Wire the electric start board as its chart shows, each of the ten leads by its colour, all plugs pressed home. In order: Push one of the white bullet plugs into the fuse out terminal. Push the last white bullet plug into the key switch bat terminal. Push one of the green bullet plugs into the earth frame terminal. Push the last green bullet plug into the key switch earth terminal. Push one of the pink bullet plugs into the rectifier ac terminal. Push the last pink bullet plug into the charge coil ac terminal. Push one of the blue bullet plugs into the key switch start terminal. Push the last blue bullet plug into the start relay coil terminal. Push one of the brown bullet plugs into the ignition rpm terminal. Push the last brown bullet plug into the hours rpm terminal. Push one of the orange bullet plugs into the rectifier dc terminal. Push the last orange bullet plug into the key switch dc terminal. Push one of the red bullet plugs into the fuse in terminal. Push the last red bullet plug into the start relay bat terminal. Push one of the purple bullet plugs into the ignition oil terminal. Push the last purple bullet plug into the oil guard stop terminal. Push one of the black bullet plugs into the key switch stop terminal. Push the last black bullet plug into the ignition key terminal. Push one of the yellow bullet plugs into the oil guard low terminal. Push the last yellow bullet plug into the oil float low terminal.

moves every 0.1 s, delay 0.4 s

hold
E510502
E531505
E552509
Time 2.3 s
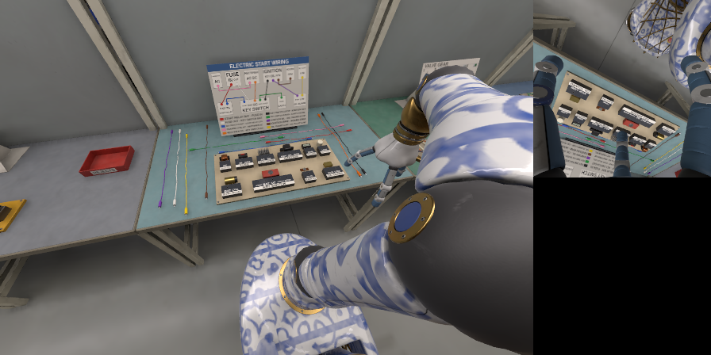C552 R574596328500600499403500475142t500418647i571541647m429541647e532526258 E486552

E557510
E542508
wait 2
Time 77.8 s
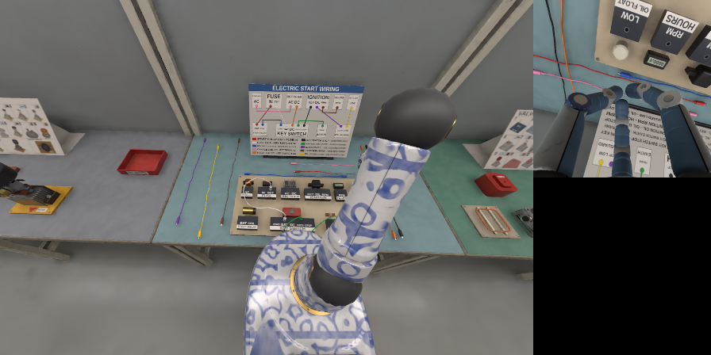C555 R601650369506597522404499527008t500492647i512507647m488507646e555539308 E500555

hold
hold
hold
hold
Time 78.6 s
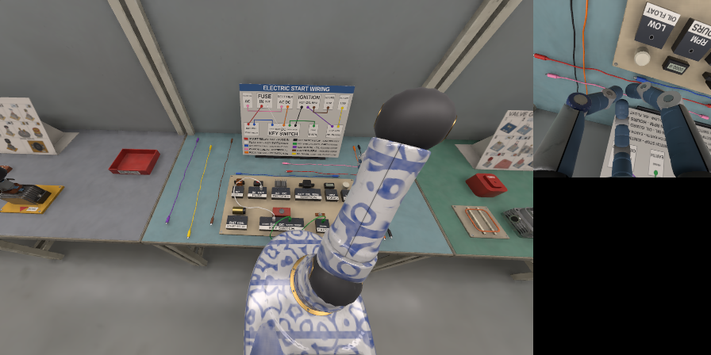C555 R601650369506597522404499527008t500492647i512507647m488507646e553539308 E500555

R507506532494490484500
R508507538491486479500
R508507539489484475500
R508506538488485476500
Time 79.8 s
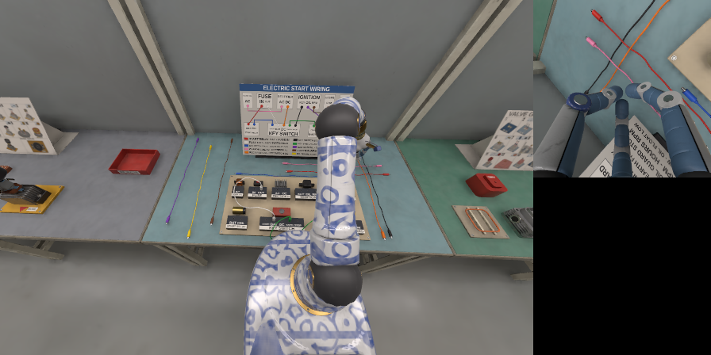C555 R609655397549587507414549488008t500492646i512507647m488507646e538563334 E500555

R512505502501500498500
R523510504501500494500e501517510
R532515506501501489500
R540520509502502484500
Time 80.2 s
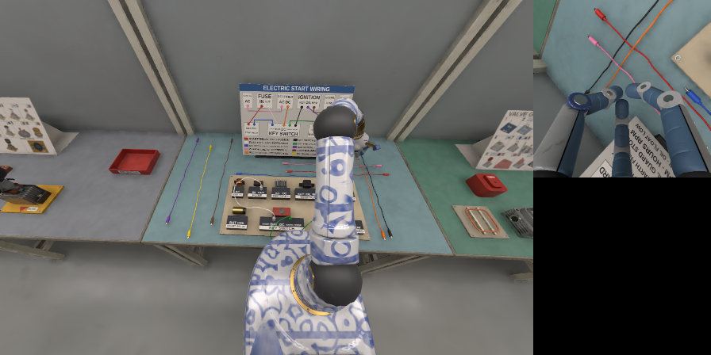C555 R609655398549587507414550488008t500492646i512507647m488507646e538564335 E500555

R544522509503502480500
R542525509503502480500
R536527508503501482500
R524528505502500488500
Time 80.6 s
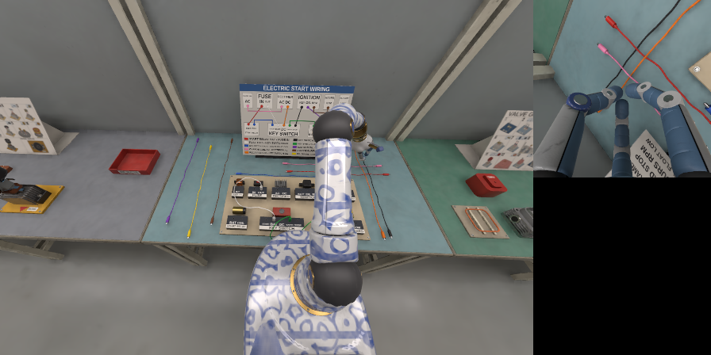C555 R621660400559581507420559490008t500492646i512507647m488507646e539575340 E500555

R512525502
R504517501
R501510500
hold
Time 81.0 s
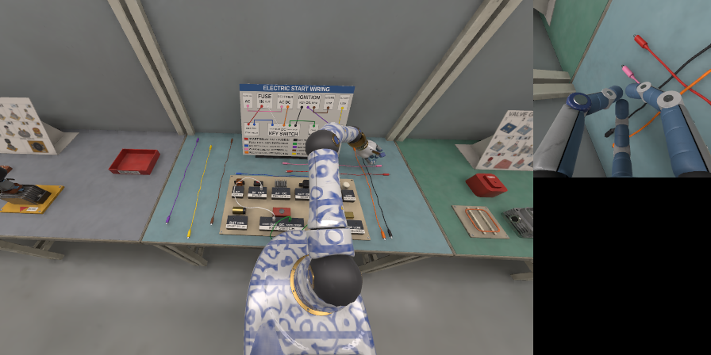C555 R638671403577563507437577494008t500492646i512507647m488507646e539597346 E500555

R500501500
hold
hold
R502501500500501500500
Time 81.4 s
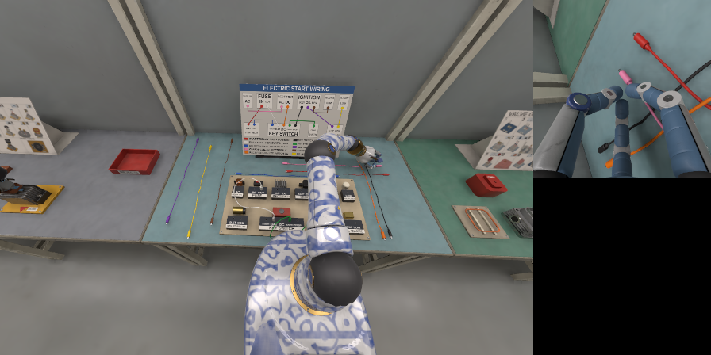C555 R640678404579561508439579495008t500492646i512507647m488507646e540602347 E500555

R504503500
R508506500500502500500
R511508501500502500500
R512510500499502500500
R511512500500502500500
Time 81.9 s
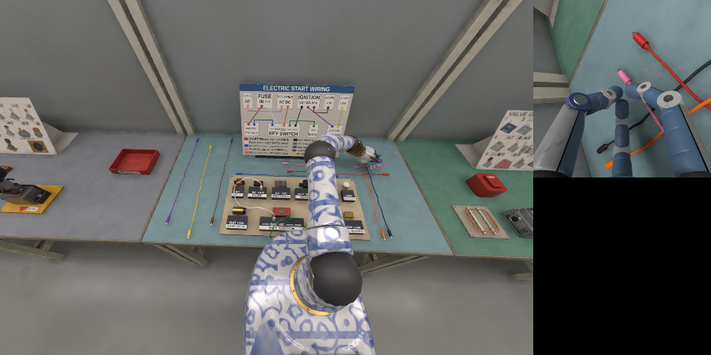C555 R641678404579561507439579495008t500492646i512507647m488507646e541603347 E500555

R508511501
R505509500
R502506500
Rm501500501
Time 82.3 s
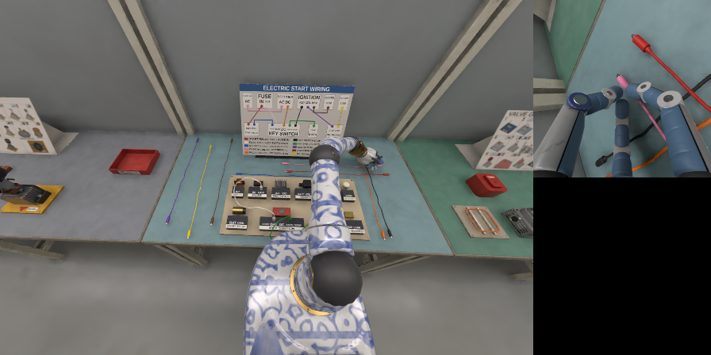C555 R645682404579561504439579496008t500492646i512507647m488507646e547609347 E500555

R501503500i500503501m501502502
Ri500505502m501504503
Ri500508502m501506503
Ri501510502m500509502
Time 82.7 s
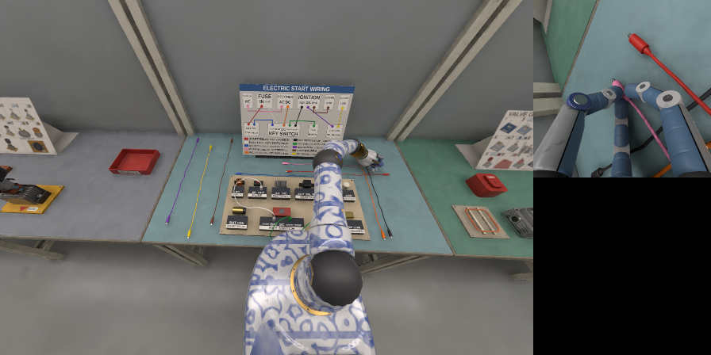C555 R647685404579561504439579497006t500492647i512505646m488505646e549611347 E500555

Ri500511502m499510501
hold
hold
Ri491495496m509495496
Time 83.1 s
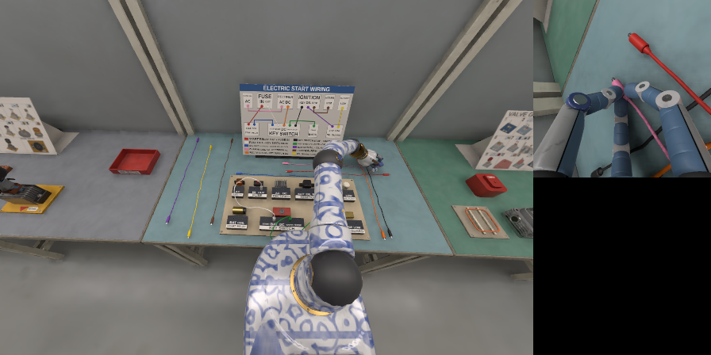C555 R647685404579561504439579497006t500492647i512505647m489505648e549611347 E500555

Ri484490490m516490490
Ri486491491m515491491
Ri488496493m512496493
Rt500503499i488497493m512498494
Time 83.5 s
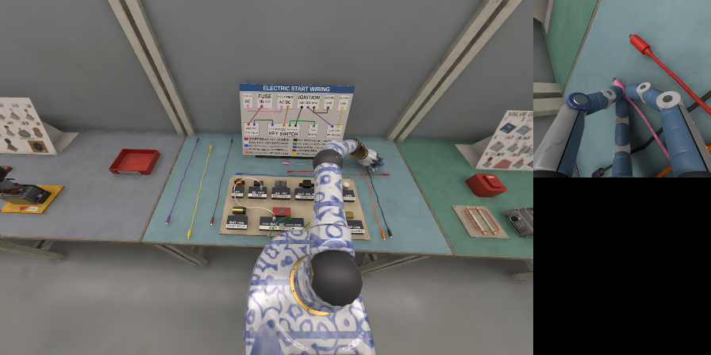C555 R647684404579561504439579497007t500492647i511507647m489507647e549611347 E500555

Rt500505498i487496493
Rt500507497i487495492
hold
hold
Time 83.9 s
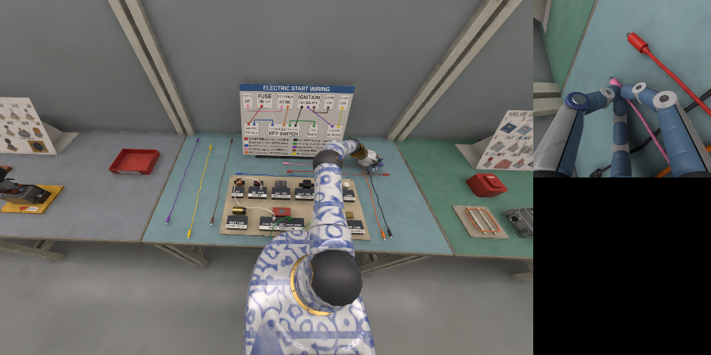C555 R647685404579561504439579497002t500490647i508502645m492502645e549612346 E500555

R500497499
R499492498
R498482498
R494473497500500501500
R481467493501501503500e477464500
R466466488502501507500e467453497
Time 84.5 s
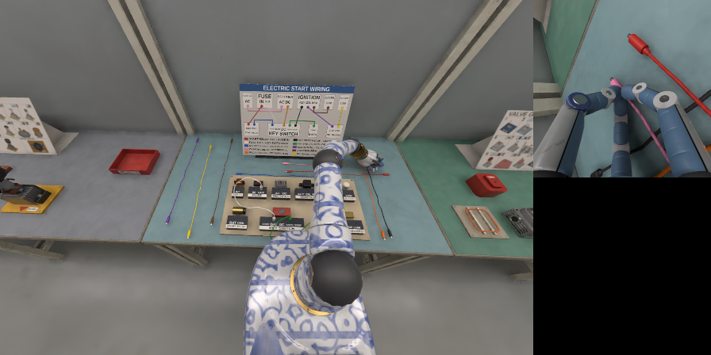C555 R647684404579561504439579497001t500491647i508502645m492503646e548610346 E500555

R453471484503502511500e468444491
R447478481503503514500
R443485480504503517500
R441488480505504519500
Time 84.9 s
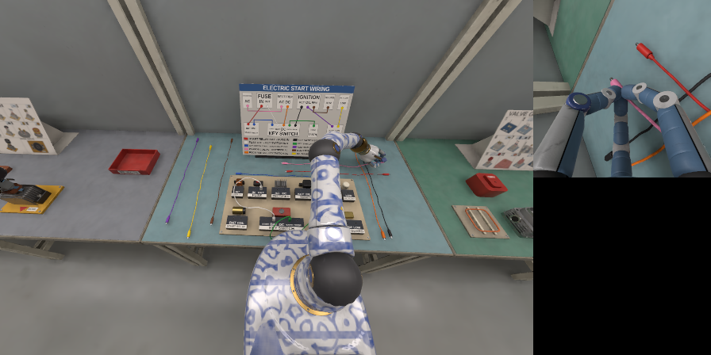C555 R639671401576565505435576499001t500492647i508502645m492503646e539595346 E500555

R442491480505504521500
R443493480504504522500
R443493480504505523500
R442494480504505524500e512463470
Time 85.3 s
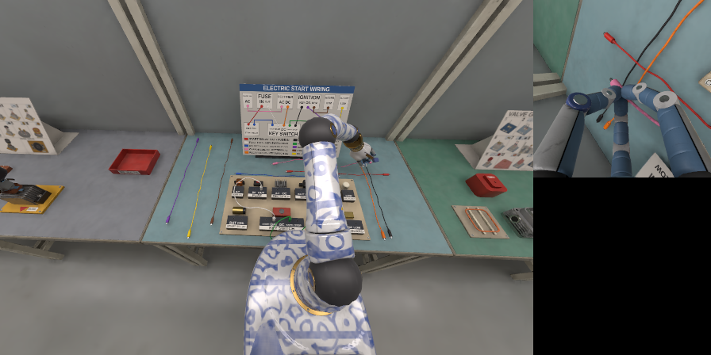C555 R615664393560580508420559506001t500492647i508502645m492503646e530570338 E500555

R442494480504505525500e514468470
R444494480504506525500t500499500
R443494480503506525500
R443495480502505525500
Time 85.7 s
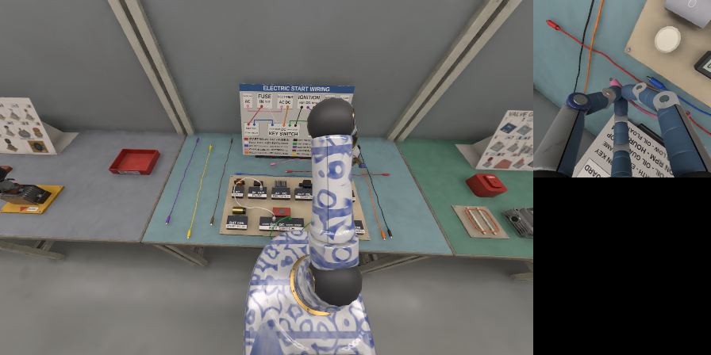C555 R586662383529595512405527516000t500492647i507502644m493503645e532552325 E500555

R443495480502505524500
R442495479501505524500
R441494479501504523500i488497493
R441495480501504521500e505491486
